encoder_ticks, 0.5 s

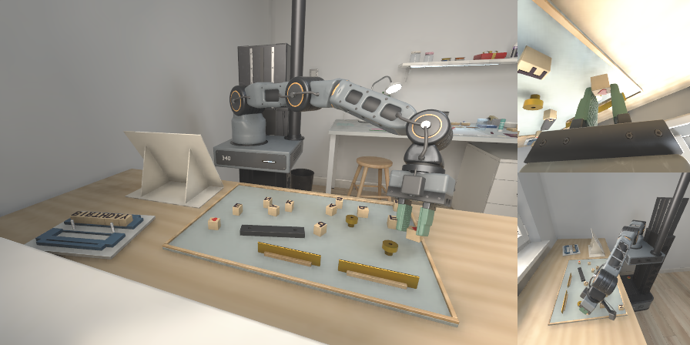R joints -54 78 29 -26 64 -83, 516 507 55, 42 -9 -90, 51 85 16, 23. Torso joints 458. Base. Camera 996 361 312, -89 -31 -33, -32 95 -1
1431,2940,2377,1755,2778,1102,23,458,0,0,2048

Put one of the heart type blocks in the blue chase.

1517,2704,2757,1718,2653,1150,0,458,0,0,2048
